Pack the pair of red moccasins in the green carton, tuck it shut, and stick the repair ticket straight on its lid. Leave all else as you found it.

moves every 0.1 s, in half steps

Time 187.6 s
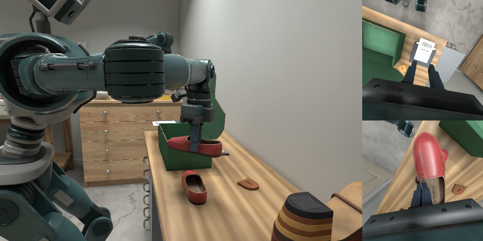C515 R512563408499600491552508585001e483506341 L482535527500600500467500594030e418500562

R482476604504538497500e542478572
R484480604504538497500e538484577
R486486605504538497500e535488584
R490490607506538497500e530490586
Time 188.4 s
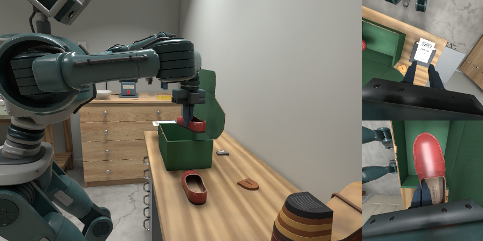C515 R508560455499600497591502542001e497502379 L482535527500600500467500594030e418500562

R504516605506536497500
R505518596506534497500
R503514560504522497500
hold
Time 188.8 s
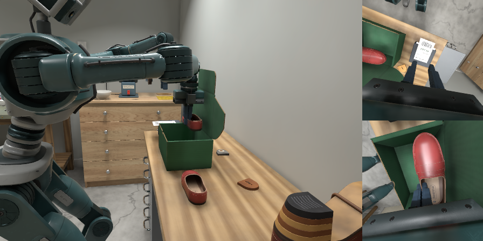C515 R508563472500600500597500523001e497504397 L482535527500600500467500594030e418500562

R502500500
hold
hold
R503524495500498500500
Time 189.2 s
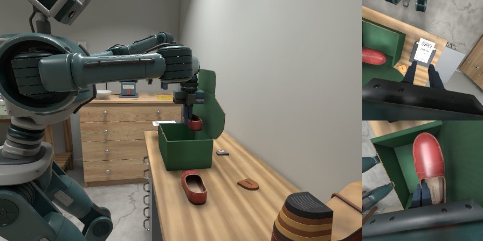C515 R508564472501600500597499524001e497504397 L482535527500600500467500594030e418500562

R505550491500496500500
R505568493
R504572497
R502578498
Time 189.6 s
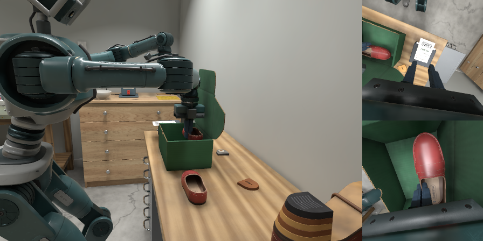C515 R509579470500600500597500525001e497511397 L482535527500600500467500594030e418500562

R500578500
R500568500
R500556500
R500542500500500500500
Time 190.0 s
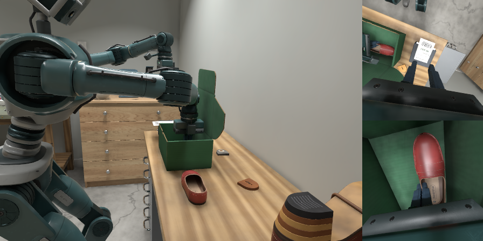C515 R509593470500600500597500526001e497519398 L482535527500600500467500594030e418500562

R500532500500500500523
R502516500
hold
hold
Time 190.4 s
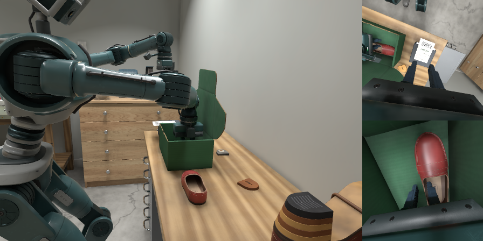C515 R509595470500600500597500526024e496521399 L482535527500600500467500594030e418500562

R502508500
hold
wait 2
R500472498
R497434494500500500503e506458487
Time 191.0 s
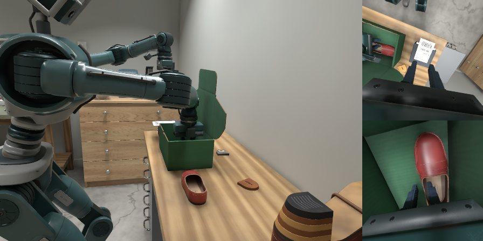C515 R509593470500600500597500526024e496520398 L482535527500600500467500594030e418500562

R496410488502502498500e507444479
R494408477501504496504
R499414458501506492500
R504428437501508492503
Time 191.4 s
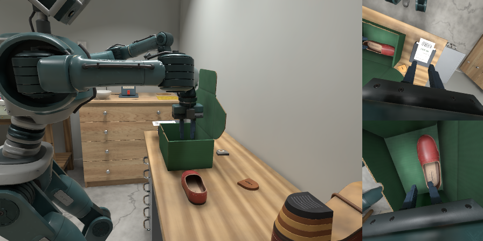C515 R509574465504600501597495523029e498508390 L482535527500600500467500594030e418500562

R512444419501508494500
R518460408501506494503
R521480404501506494500
R523498403501506494500
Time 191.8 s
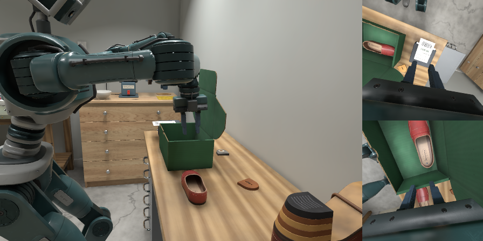C515 R512565446510600502598490517035e496503370 L482535527500600500467500594030e418500562

R523514403499504494500
R521526404499504496500e471506416
R520540406499504496500
R519548412499504496500
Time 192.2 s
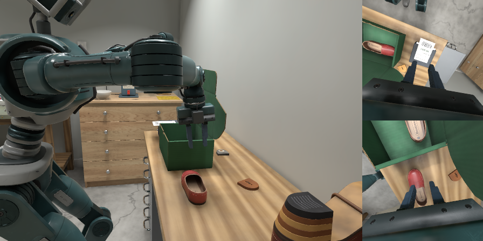C515 R517570424514599502598486514035e489505351 L482535527500600500467500594030e418500562

R514560419500504498500
R511562427500502498500
R505538457500502498500
R502512486
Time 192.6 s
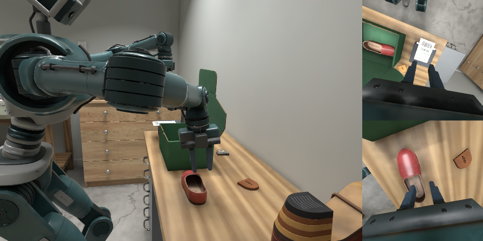C515 R519581410515599502598485512035e483510340 L482535527500600500467500594030e418500562

hold
hold
hold
R500520498
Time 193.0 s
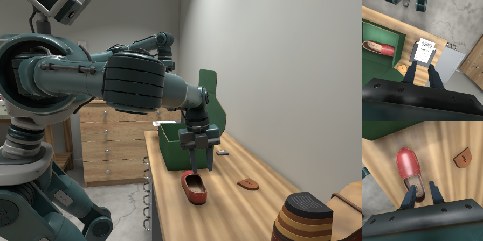C515 R519582410516599502598484512035e483510340 L482535527500600500467500594030e418500562

R502538498500498500500
R504542497
R506536499
R504536501
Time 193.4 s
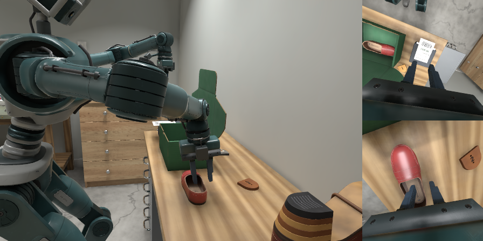C515 R520590409515599502598485513035e484513341 L482535527500600500467500594030e418500562

R504532501
R504520499
R502506500
hold
R500500500500500500465
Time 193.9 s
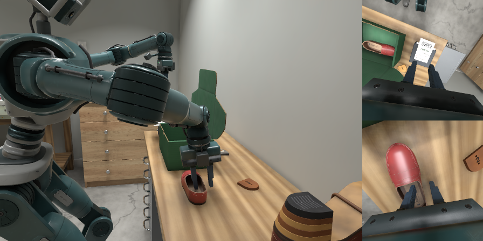C515 R520594409515599502598485513035e484515342 L482535527500600500467500594030e418500562

R500500500
hold
hold
hold
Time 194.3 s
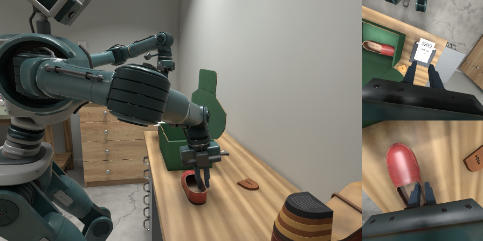C515 R520594409515599502598485513008e484515342 L482535527500600500467500594030e418500562

hold
hold
hold
R496472501e497484494
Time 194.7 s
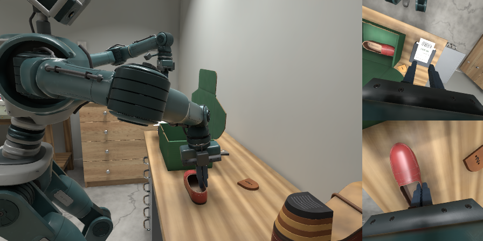C515 R520594409515599502598485513002e484515342 L482535527500600500467500594030e418500562

R490438504e495472491
R483414509500498502500e493466491
R476408516499496506500e498464498
R471406525499496506500
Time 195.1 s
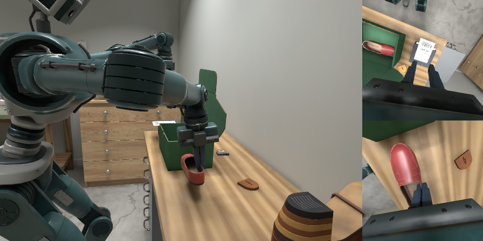C515 R517577411514599502598486514002e483508341 L482535527500600500467500594030e418500562

R467408536499496506500
R466424556
R469446576499498504500
R476474591499496504500
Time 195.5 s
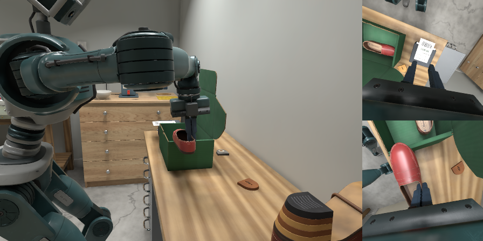C515 R510561423510599501598490516002e488502349 L482535527500600500467500594030e418500562

R481494600501496504500
R484508604501498504500e534492598
R486512605
R488510605500500502500
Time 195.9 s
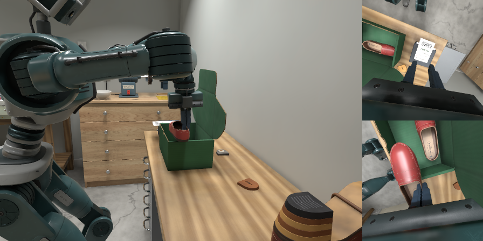C515 R506561446508600501598492518002e495500370 L482535527500600500467500594030e418500562

R490508605
R490502605
R491498597502498500500
R493498560
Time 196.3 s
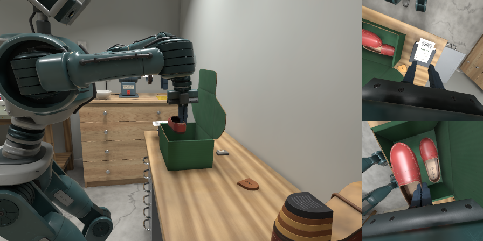C515 R504562468507600501598493518002e497501392 L482535527500600500467500594030e418500562

R499500520
hold
hold
hold
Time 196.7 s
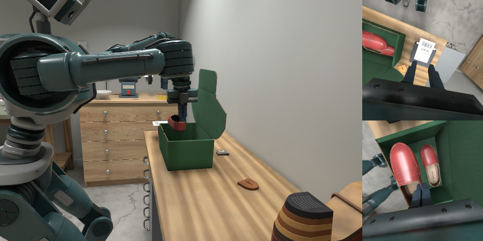C515 R504562471507600501598493519002e497501395 L482535527500600500467500594030e418500562

hold
hold
R498532498
R496566499
R496586499
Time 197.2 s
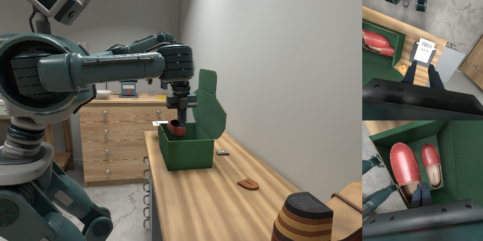C515 R503569470507600501598493519002e497505395 L482535527500600500467500594030e418500562

R498590500
R500590500
R502582500
R502562500
